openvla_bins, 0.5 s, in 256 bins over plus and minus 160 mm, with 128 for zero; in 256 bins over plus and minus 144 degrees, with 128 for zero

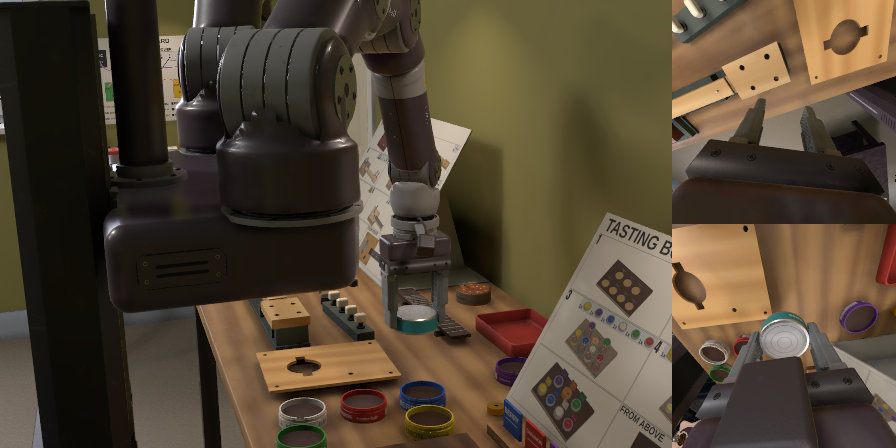R 117 136 1274, 2 97 24, 96 -9 26, 65. L -130 77 1415, 3 97 24, -29 24 -93, 50. Base. Camera 549, -3 -97 -24

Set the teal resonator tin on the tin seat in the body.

129 128 127 128 128 128 149 128 128 128 128 128 128 137 123 149 128
